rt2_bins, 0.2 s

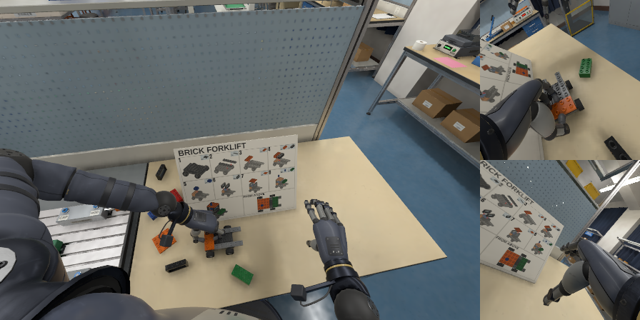R 389 -120 965, 62 17 -77, 74 20 64, 96, tips 15 -12 123, 21 106 124, 4 106 125, -13 107 122, -28 104 102. L 304 175 833, -20 -9 -98, -39 92 -1, 16, tips 17 -25 107, 17 -67 108, 7 -45 62, -10 -43 56, -22 -42 50. Base. Head 15 50. Camera 125 20 1508, 63 17 -76, 26 -97 0

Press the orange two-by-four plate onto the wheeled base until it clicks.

0 128 128 128 128 128 128 0 128 128 128 128 128 128 128 128 128 128 128 128 128 128 128 129 129 127 128 128 128 253 128 128 128 128 128 128 128 128 128 128 128 128 128 128 128 128 128 128 128 128
